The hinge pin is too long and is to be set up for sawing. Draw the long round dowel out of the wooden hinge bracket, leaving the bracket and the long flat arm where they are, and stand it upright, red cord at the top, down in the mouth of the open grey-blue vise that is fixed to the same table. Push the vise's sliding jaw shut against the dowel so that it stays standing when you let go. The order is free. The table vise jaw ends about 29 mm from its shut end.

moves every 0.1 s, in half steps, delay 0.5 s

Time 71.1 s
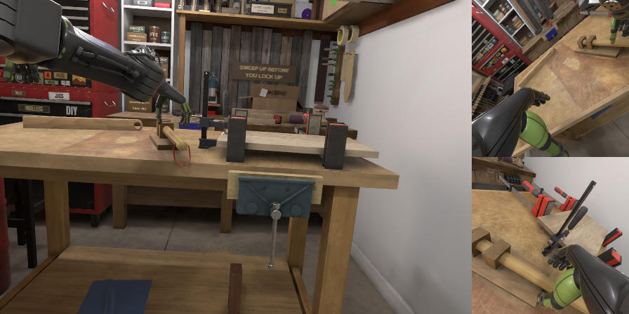C512 R442530526491598520593501538059t515510625i521584626m504584625r488585622l473587609e442497431 L355502470500600500504500400096t515512623i521394624m504394625r487393622l472396602e280448424

hold
hold
R496492495
hold
R498494494
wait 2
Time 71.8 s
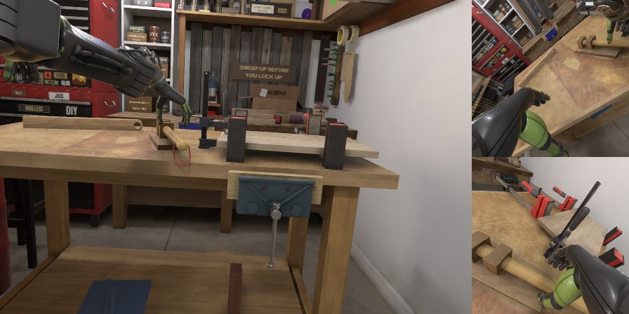C512 R442530528492598521593500536059t515510625i521584626m504584625r488585622l473587609e437495433 L355502470500600500504500400096t515512623i521394624m504394625r487393622l472396602e280448424

R501514496t500505500i500496500m500495500r500495500l500495500
R503530495
R504540492i500496500m500495500r500495500l500495500
R502542493t500504500i500495500m500496500r500495500l500496500
R501536496t500504500i500498500m500498500
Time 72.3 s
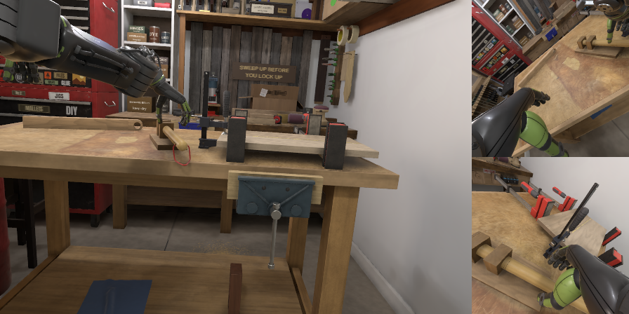C512 R442529528492597521593500536059t515510625i521584626m504584625r488585622l473587609e437495433 L355502470500600500504500400096t515512623i521394624m504394625r487393622l472396602e280448424

R499526496t501517498i500491499m500495499
R497512497t500506499i500495499m500498499
Rt500498500i500500499m500499500
R499496496t500492500i500504500
Rt500494501
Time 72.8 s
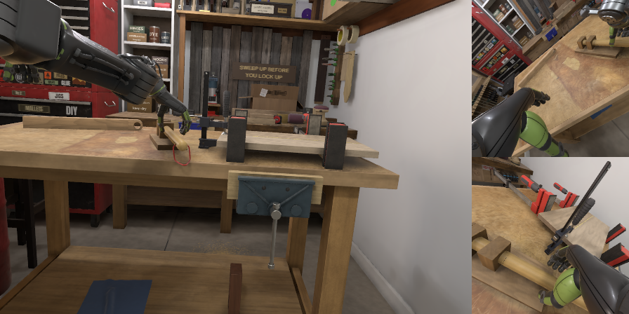C512 R443538527492598521593500536049t515515625i521579626m504579626r488579622l473580609e438499432 L355502470500600500504500400096t515512623i521394624m504394625r487393622l472396602e280448424

hold
hold
R499490496
R498484494
R496484495
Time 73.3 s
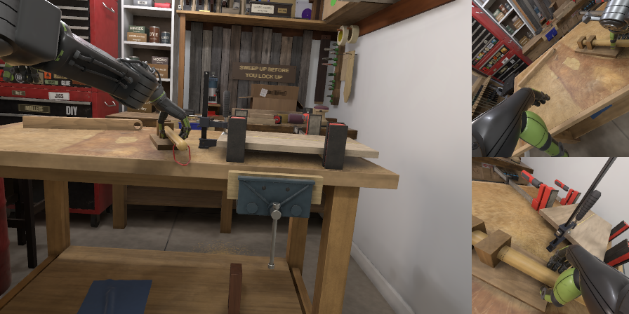C512 R443542527492597521593500536041t515519624i521575625m504576625r488577622l473579609e438501431 L355502470500600500504500400096t515512623i521394624m504394625r487393622l472396602e280448424

R497492497
hold
hold
Rt500512500i500489500m500489500r500488500l500489500
Rt500507499i500498500m500499500r500494500l500494500
Rt501520496i500491499m500495499r500494500l500495500
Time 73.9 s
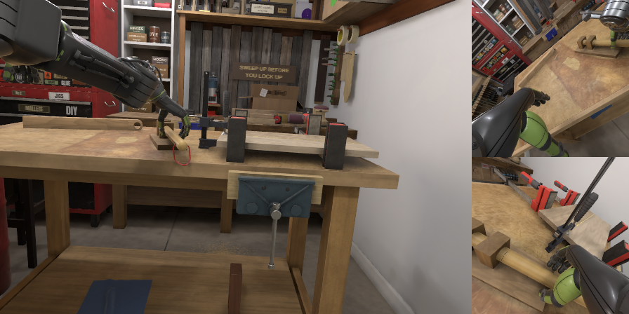C512 R443540527492598521594500535044t515517625i521576625m504576625r488577622l473579609e438501431 L355502470500600500504500400096t515512623i521394624m504394625r487393622l472396602e280448424

Rt500505500i500495500m500495500r500496500l500496500
Rt500497500i500496500m500495500
Rt500498500i500501500m500501500r500498499l500496500
Rt502518495i500495499m500499499r500498499
Rt503532489i499486496m500494497r500495498
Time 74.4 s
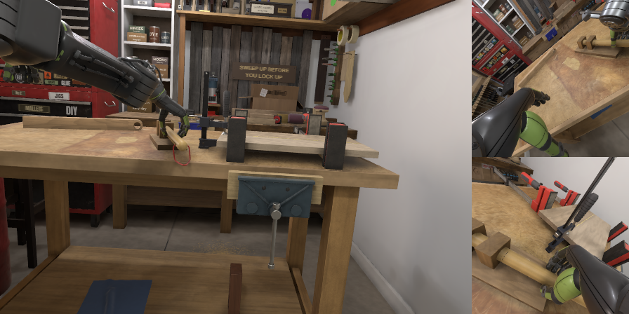C512 R443540527492598521593500536032t515524624i521571625m504571625r488569622l472571609e438501431 L355502470500600500504500400096t515512623i521394624m504394625r487393622l472396602e280448424

Rt504539482i499480493m500490496
Rt504537483i499480493m500490496r501493498
Ri500479493m501489497l500498500
Rt504535485i500480493
Rt503531487i499482494m501490497
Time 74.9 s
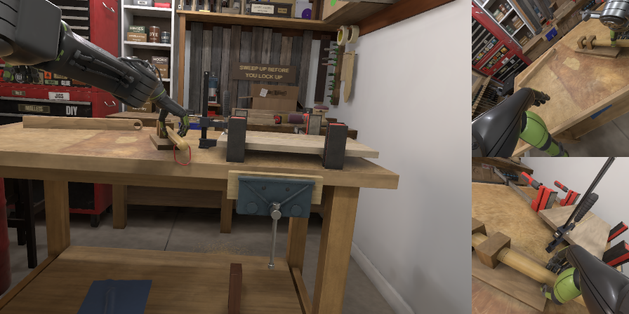C512 R443540527492597521593500536026t515528624i521568625m504569625r487568622l472567609e438501431 L355502470500600500504500400096t515512623i521394624m504394625r487393622l472396602e280448424

Rt503528489i499485495m500492497r500494498l500498500
Rt502524492i499488497m500493498r500495499
R499496496t502520494i500489497m500495498r500496499
R500492494497500499500t501519494i500490497
R503492484t501518495i500491498l501500500
R507492470t501517495i499492498m500496499
R513494462t501520494i499491498
R511494465t501521493i499490497l500499500
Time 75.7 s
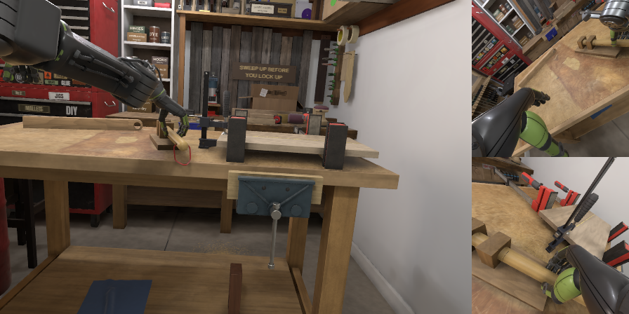C512 R443540527492597521593500536024t515528624i521567625m504568625r487568622l472566609e438501431 L355502470500600500504500400096t515512623i521394624m504394625r487393622l472396602e280448424

R506494473m500495498e523502488
R502494487
Rt502522493i500489497
hold
R497494497500502500500t502523492
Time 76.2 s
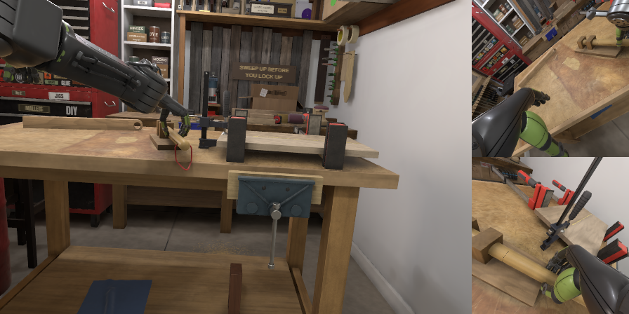C512 R445539521492598520593500536025t515528624i521567625m504568625r487568622l473566610e444503428 L355502470500600500504500400096t515512623i521394624m504394625r487393622l472396602e280448424

hold
hold
hold
R503496489
R506496475
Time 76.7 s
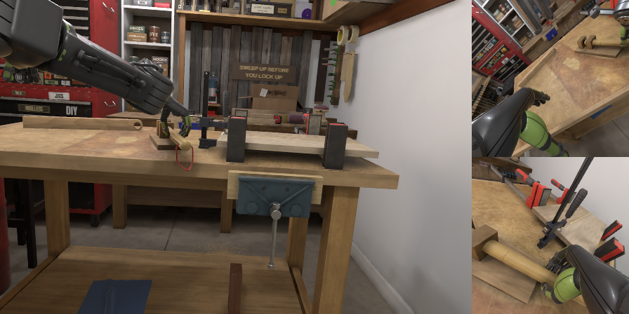C512 R446539519492598519593500536024t515528624i521567625m504568625r487568622l473565610e448503426 L355502470500600500504500400096t515512623i521394624m504394625r487393622l472396602e280448424

R516496453
R523494436
R529494421
R532494418498500501500
R532490424496492501500e561494442
R533482434492484503500t500521493
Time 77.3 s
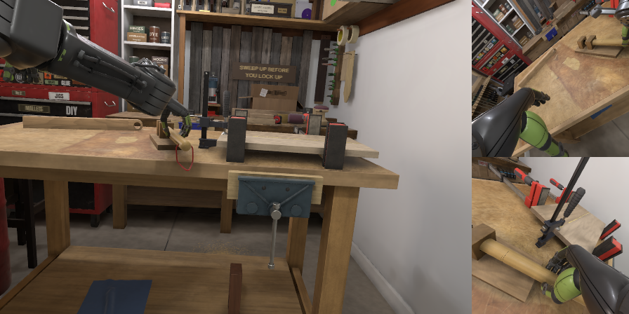C512 R447539516493598519593500536024t515528624i521567625m504568625r487568622l473565610e450504425 L355502470500600500504500400096t515512623i521394624m504394625r487393622l472396602e280448424

R535474446491476503500
R537468454488470502500
R546460453489466497500
R553454449489466493500
R559450443491468486500
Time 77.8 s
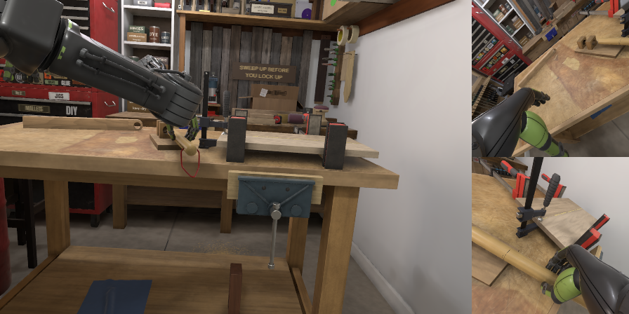C512 R456538495491598518592501539024t516529624i521568625m504568625r487567622l473565610e470506407 L355502469500600500504500400096t515512623i521394624m504394625r487393622l472396602e280448424

R561450442494472481500
R563450443494474477500
R561450448496476474500
R560454453497478472500
R560456457496478470500
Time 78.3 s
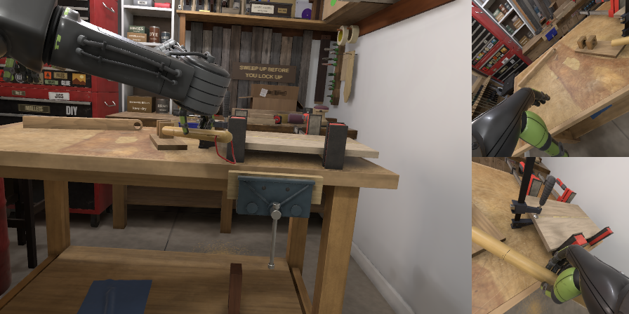C512 R469529482491600505577504564024t516529624i521567625m504568625r487567622l473565610e482497391 L355502470500600500504500400096t515512623i521394624m504394625r487393622l472396602e280448424

R556458460496480470500
R553462463496482470500
R551464468496484468500
R547466472496484468500
R545468477495486466500
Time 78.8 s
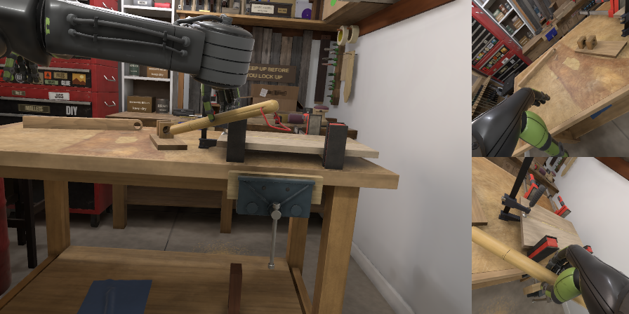C512 R487517468515599501559490580024t516529624i521567625m504568625r487567622l473565610e489485374 L355502470500600500504500400096t515512623i521394624m504394625r487393622l472396602e280448424

R542472480495486466500
R539476483495486466500t499521493
R535476486496488468500
R533478491495488466500e498488482
R528482495495488466500e499496490
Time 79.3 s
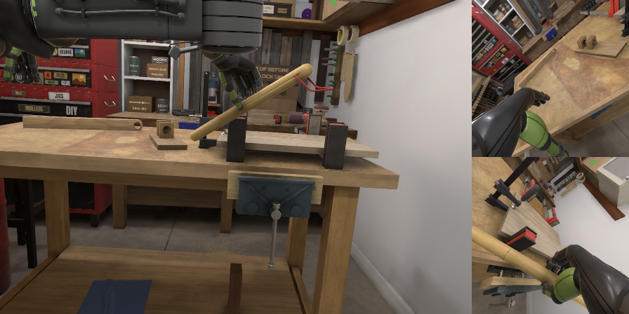C512 R503508459543590502540479589024t516528624i521567625m504568625r487567622l473565610e490475361 L355502470500600500504500400096t515512623i521394624m504394625r487393622l472396602e280448424

R525486498495490466500
R522488501494490464500
R518490504492490465500
R515492508493490466500
R511494513492492465500
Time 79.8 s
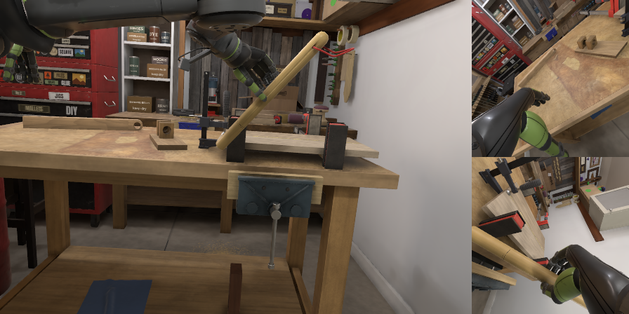C512 R514502456567574504523474594024t516528624i521567625m504568625r487567622l473565610e490471356 L355502470500600500504500400096t515512623i521394624m504394625r487393622l472396602e280448424

R509498516492492465500
R506500519493492466500t498521493i500488496
R502502518494494468500
R499500515494494475500
R499498509496496482500t498523492m500494498r501496499
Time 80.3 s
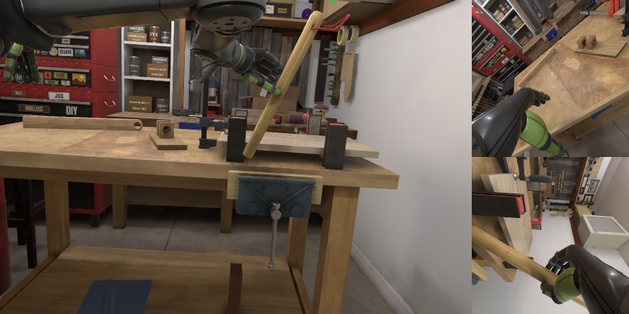C512 R521499458587549509505475597024t516528624i521567625m504568625r487567622l473565610e490470356 L355502470500600500504500400096t515512623i521394624m504394625r487393622l472396602e280448424

R499496503499498490500t498524491i499487496
Rt498525491i499486496
Rm501494498
hold
R499498498
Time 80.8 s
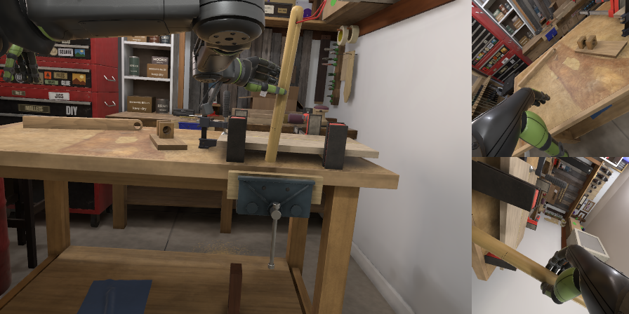C512 R523499464597522512492482598024t516528624i521567625m504568625r487567622l473565610e490474360 L355502470500600500504500400096t515512623i521394624m504394625r487393622l472396602e280448424

R499506498498500501500
R498516501496500501500
R499528503
R499536503497500499500t499524491i500487496r500496499
R499542503
R499544503
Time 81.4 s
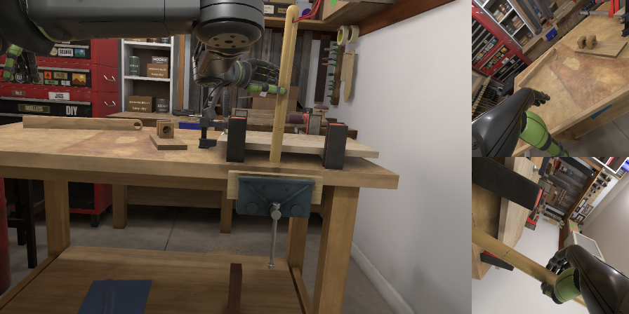C512 R524499464597518513490483598024t515528624i521567625m504568625r488567622l473565610e490475361 L355502470500600500504500400096t515512623i521394624m504394625r487393622l472396602e280448424

R498544501
R496544501
R496542499502500499500
R497540499504500501500
R499530498504500501500
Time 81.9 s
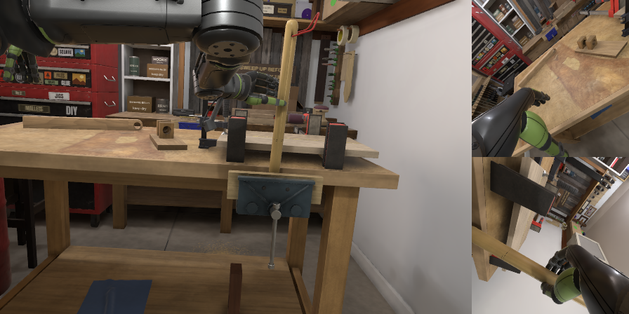C512 R524510466597519513490485598024t515529624i521567625m504568625r488567622l473565610e490479364 L355502470500600500504500400096t515512623i521394624m504394625r487393622l472396602e280448424

R497522497504500501500
R497510497
hold
hold
hold
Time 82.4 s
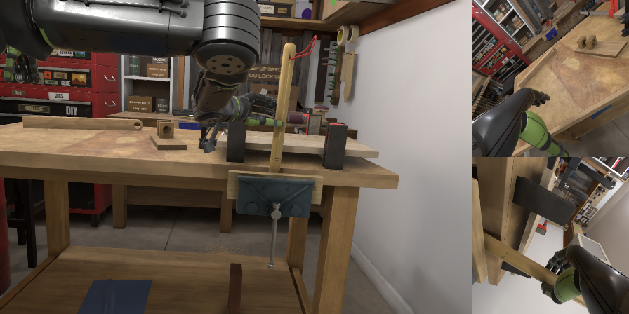C512 R524522467597519513490483598024t515529624i521567625m504568625r488567622l473565610e490484368 L355502470500600500504500400096t515512623i521394624m504394625r487393622l472396602e280448424

hold
R498500494504500499500
R497502491506500498500
R498506488510500499500
R498508488512500498500
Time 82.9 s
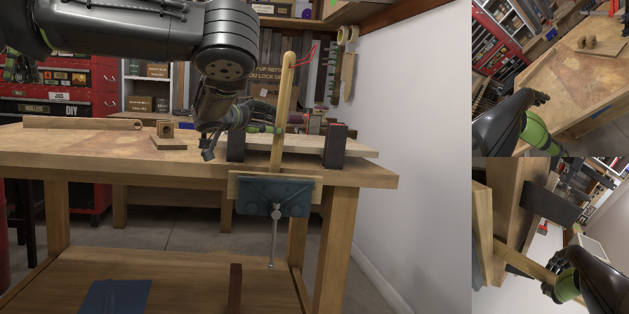C512 R524525466597519513490482598024t515529624i521567625m504568625r488567622l473565610e490485368 L355502470500600500504500400096t515512623i521394624m504394625r487393622l472396602e280448424

R498508488510502499500
R497504491508502497500
R497502492504500499500
hold
hold
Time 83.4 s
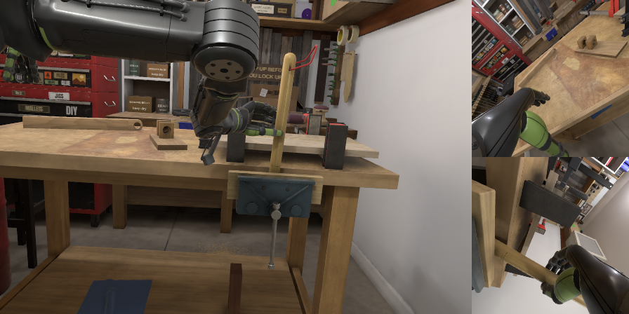C512 R524526465597518514490476597024t515529624i521567625m504568625r488567622l473565610e490485368 L355502470500600500504500400096t515512623i521394624m504394625r487393622l472396602e280448424

hold
Rt499519494i499490497m500495498l501499500
Rt500506498i500496499m500498499r500499500l500499500
Rt500499500i500501500m500501500r500501500l500501500
Rt500497500i500503500m500503500r500503500l500504500
Rt500495500i500505500m500505500r500505500
Rt499487500i500511500m500511500r500511500l500515500
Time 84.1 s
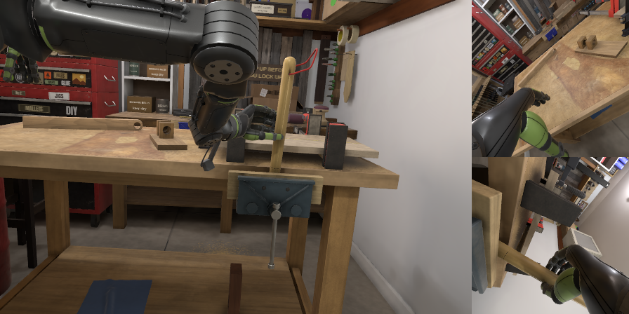C512 R524528464598516515490472596024t515529624i521568625m504568625r488567622l473565610e490486368 L355502470500600500504500400096t515512623i521394624m504394625r487393622l472396602e280448424

Rt499489500m500507500r500509500l500513500
Ri500504500l499510499
Rt500498500
hold
R496496499
R484494497
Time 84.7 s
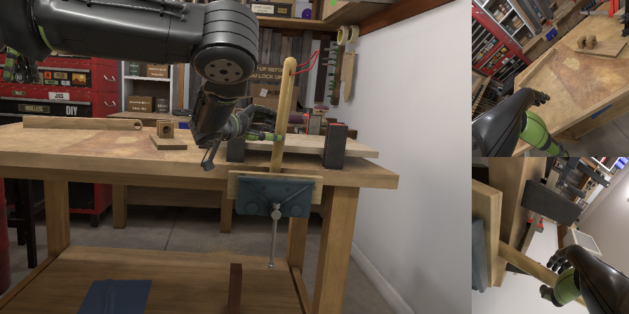C512 R524528463598516514491472596046t515517624i521578625m504578625r487578622l473578610e490486368 L355502470500600500504500400096t515512623i521394624m504394625r487393622l472396602e280448424

R470492493
R458494482501500502500
R451498468500498506500
R464512442499494517500
R484526419498492526500
R496534404497490528500
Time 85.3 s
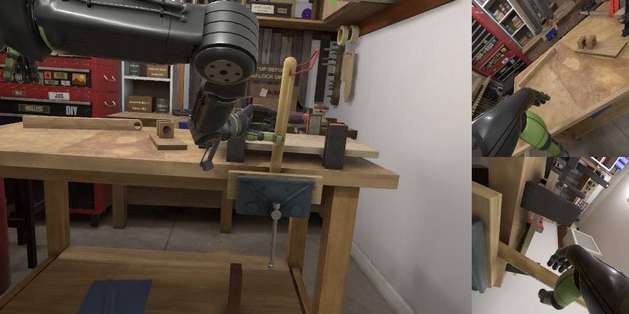C512 R523527464598516514490472596048t515515624i521578625m504578625r487579622l472581609e490486368 L355502470500600500504500400096t515512623i521394624m504394625r487393622l472396602e280448424

R501538403497488530500
R508542411496488533500e487436460
R520546426496490533500
R543554452497490535500
R566562476497490535500
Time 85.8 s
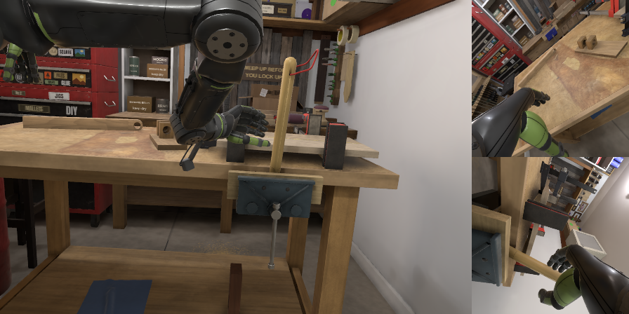C512 R514531452594528518490472595048t515515624i521578625m504578625r487579622l472581609e490476362 L355502470500600500504500400096t515512623i521394624m504394625r487393622l472396602e280448424

R578566493497490535500
R578566499496488533500
R573560499497490530500
R567556499499492528500
R550542498499494523500
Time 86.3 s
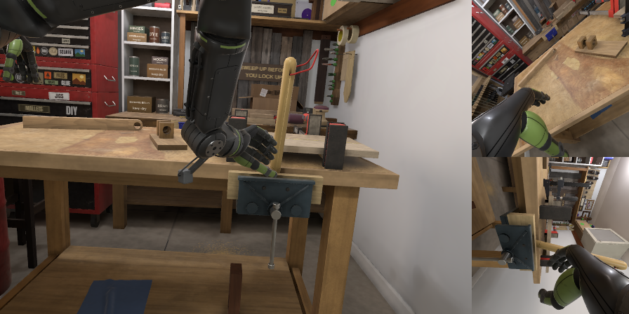C512 R518545431579555526488471595048t515515624i521578625m504578625r487579622l472581609e488461353 L355502469501600500504500400096t515512623i521394624m504394625r487393622l472396602e280448424

R531526498499496515500
R518514498499498509500
R510510499e500514525 Le504498501
R505506496501500502500
hold
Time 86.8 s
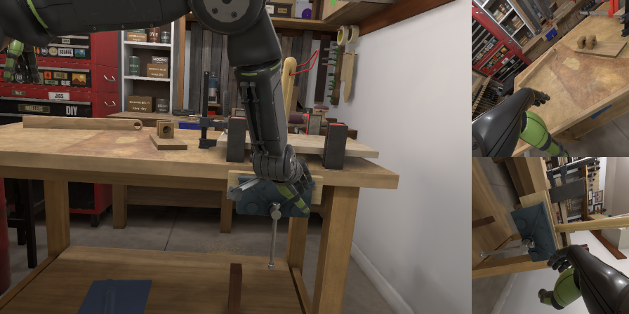C512 R538564431557576531488471595048t515515624i521578625m504578625r487579622l472581609e490472357 L355502470500600500504500400096t515512623i521394624m504394625r487393622l472396602e280448424

hold
R497494499500500500500
R497496499
hold
hold
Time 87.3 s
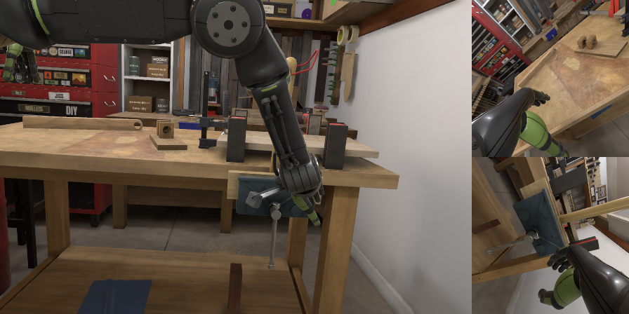C512 R544569431550581531488471595048t515515624i521578625m504578625r487579622l472581609e490477362 L355502470500600500504500400096t515512623i521394624m504394625r487393622l472396602e280448424

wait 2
R497502497e501508502 Le504504501
R497510497e501516502 L497496497e504508499
R497516499e500522500 Le503512497
R497520499e500528500 Le505514496
R497524499e500532500 Le504516494
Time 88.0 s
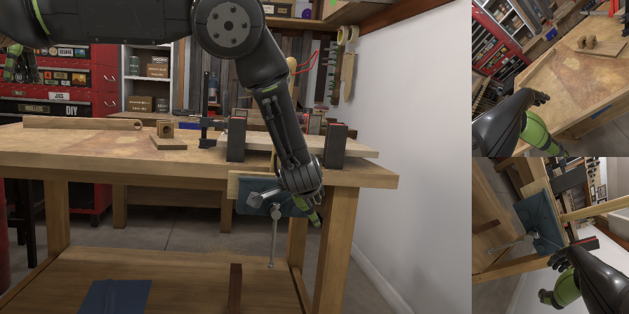C512 R544569431550581531488471595048t515515624i521578625m504578625r487579622l472581609e490478363 L355502470500600500504500400096t515512623i521394624m504394625r487393622l472396602e280448424

R497530499e501536502 Le506518494
R497532499e501540502 Le506522494
R497536497e500542500 Le508524493
R497538499e500544500 Le508524491
R499538498e500546500 Le508524493
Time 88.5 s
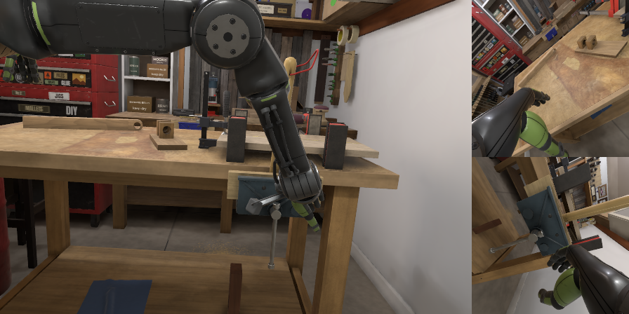C512 R544574431550581531488471595048t515515624i521578625m504578625r487579622l472581609e490483363 L355502470500600500504500400096t515512623i521394624m504394625r487393622l472396602e280452423

R499538498e501544502 Le508524493
R497536499e501542502 Le508524493
R497536497e500542500 Le510524492
R497530499e500538500 Le510522492
R497526499e500534500 Le509520495
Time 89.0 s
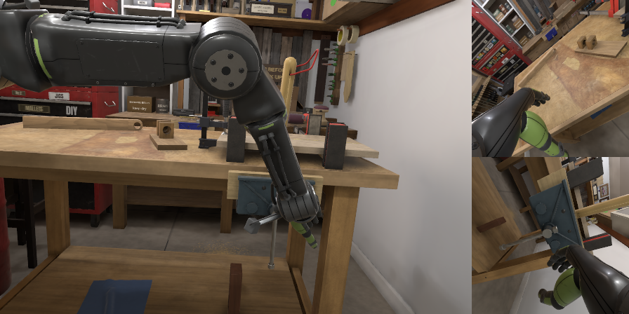C512 R544585431550581531488471595048t515515624i521578625m504578625r487579622l472581609e490494363 L355502470500600500504500400096t515512623i521394624m504394625r487393622l472396602e281458421

R497522499e500528500 Le507516496
R497518499e501524502 Le508512497
R497512499e500518500 L497500499
R497504499
R497500499 L497500499
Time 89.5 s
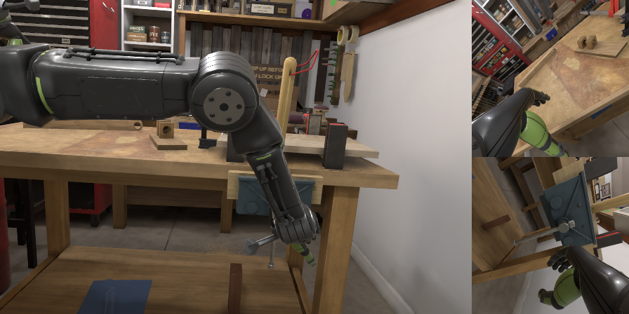C512 R544595431550581531488471595048t515515624i521578625m504578625r487579622l472581609e490503363 L355502469500600500504500400096t515512623i521394624m504394625r487393622l472396602e282463419

hold
hold
hold
hold
Rt500484501i500491501m500490501r500488500l500486500
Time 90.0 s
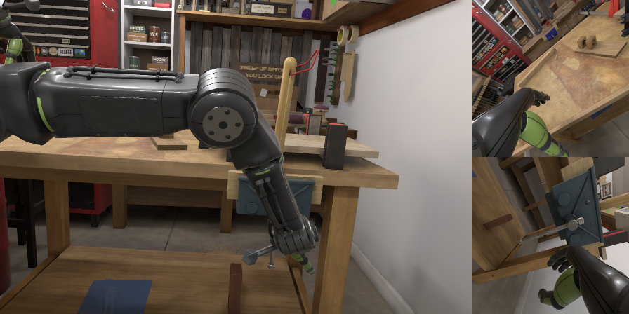C512 R544599431550581531488471595048t515515624i521578625m504578625r487579622l472581609e490507363 L355502469500600500504500400096t515512623i521394624m504394625r487393622l472396602e283467418

Rt502481501i501489500m499488499r499486499l499484500
Rt501480500i501483497m500484495r499484496l499484499
Rt500482497i501483496m501484494r500484495l502486497
Rt499486497i500484495m501485493r501485494l504487496
Ri499485493m501486492r502486493l505487496
Ri498485493m500486491r502486492l505488494
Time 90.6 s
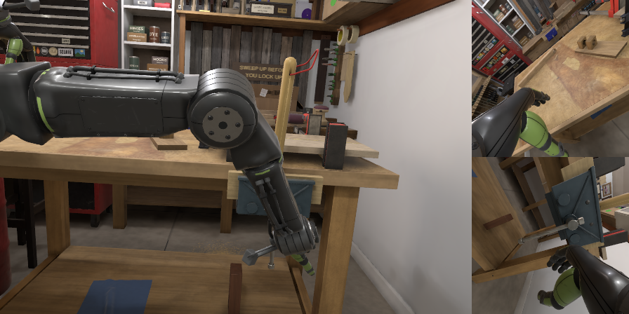C512 R544599431550581531488471595053t515503625i521571626m504571626r487570622l472570609e490507363 L355502469500600500504500400096t515512623i521394624m504394625r487393622l472396602e283467418

Ri498486491m500487490r502487491l504488494
Ri498487490m500488489r502488490l504489493
Ri499491492m499489489r502489489l504490492
Ri499494493m501490488r501490489l504491491
Ri499497494m500491487r501491488l504491491
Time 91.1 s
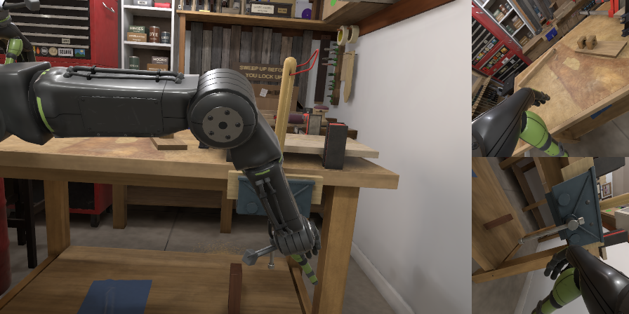C512 R544599431550581531488471595050t515484622i522549618m505550615r488550613l476552605e490507363 L355502469500600500504500400096t515512623i521394624m504394625r487393622l472396602e283467418

Rm501493488r501492488l504492490
Ri500498495m500496490r501493488l504494490
R498498501i500498495m500499493r501496490l504496492
Ri500499495m500501495r500499492l503498493
Ri500499495m500501495r500500494l503500494
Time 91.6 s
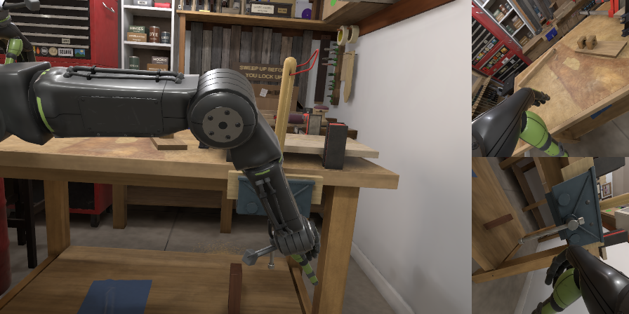C512 R544599431550581531488471595033t515483621i519532606m505531598r491531597l480535593e490508363 L355502469500600500504500400096t515512623i521394624m504394625r487393622l472396602e283467418

Ri500500495m500502495r499501495l503500495
Ri500500495m500502495r499501495l503501495
Ri500500495m500502495r499502496l502501495
R504496505500500494500i500500495m500502495r499502496l502501495
R511498515499500479500i500500495m500502495r499502496l502501495
R514498523499500471500i500500495m500503496r499503496l502501495
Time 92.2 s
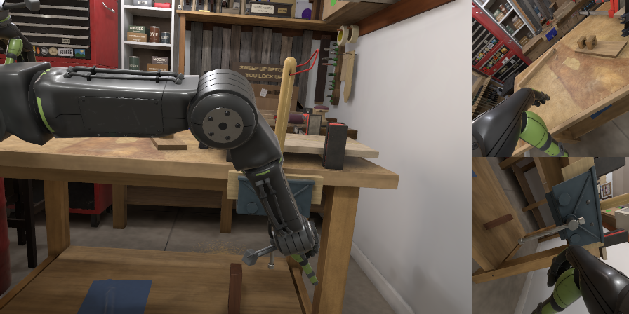C512 R544600431550581531488471595030t515484621i519530597m505527583r492523580l482527579e490508363 L355502469500600500504500400096t515512623i521394624m504394625r487393622l472396602e283467418

R511496528498500467500i500500495m500503496r499503496l502501495
R511492532498500467500i500501495m500503496r499503496l502501495
R508492535499500471500i500501495m500503496r499503496l502501495
R507494546499500477500i500501496m500503496r499503497l501502496
R501500565i500501495m500503496r499503497l501502496
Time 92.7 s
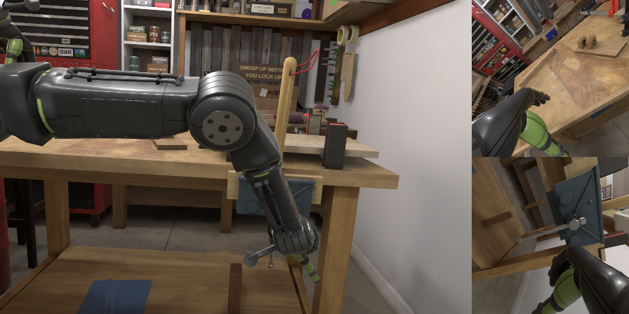C512 R546600434557576531485472595032t515484621i519530587m505531574r492526572l481528572e490510363 L355502469500600500504500400096t515512623i521394624m504394625r487393622l472396602e283467418

R486514559i500502496m500503497r499503497l501502496
R467532534502500499500i501502496m500504497r499503497l501502496
R443542513i501502496r499503497l501502496
R411542504i501502496r499504497l500502497
R393518502i500502496l500503497
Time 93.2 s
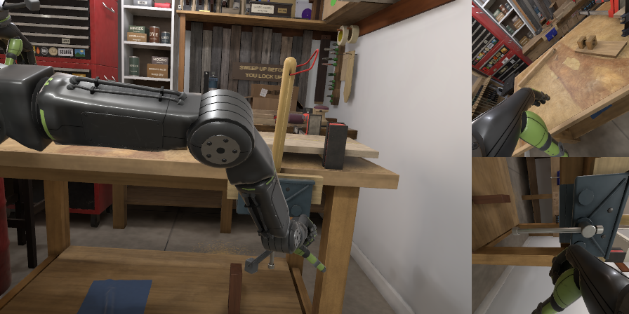C512 R549598443573561530479478595034t515484621i519531580m505535569r491530565l481529565e490516366 L355502469500600500504500400096t515512623i521394624m504394625r487393622l472396602e283467418

R389484501i500502496r500503498l500503497 L495498497
R401446501i500503496l500503497
R421414503l500503497 L497498497
R455392504i500503497l499503497
R492384503i501503497l499503497
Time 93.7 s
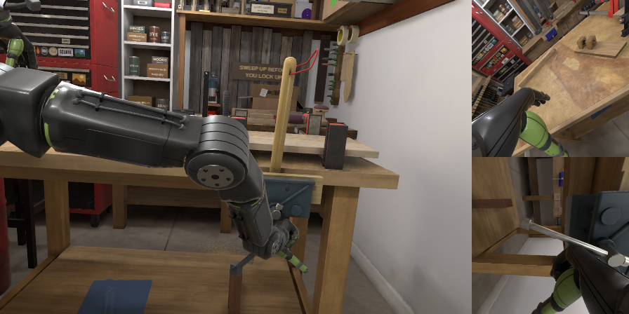C512 R539607452574560531479477595038t515484621i520534574m505540564r490535560l480533560e489524369 L355502469500600500504500400096t515512623i521394624m504394625r487393622l472396602e283467418

R530392501i501503497l499502497
R563408500i501503497 L501498497
R590432500l500499499
R606464496l502498502
R606504496l502498503
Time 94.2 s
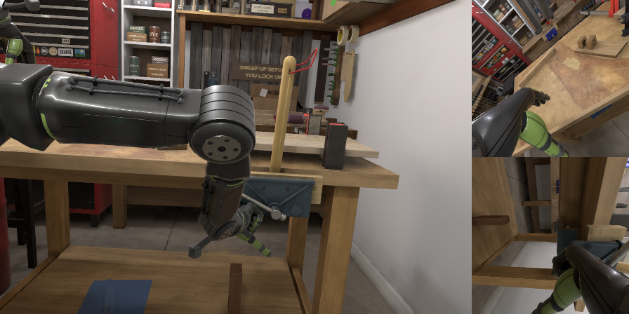C512 R517593452574560531478477595040t515484621i520538568m505540564r490538558l479538555e490511364 L355502469500600500504500400096t515512623i521394624m504394625r487393622l472396602e283467418

R599542494
R575574496l500500501
R544596498i499500501
R506602498
R470600497 L496498499
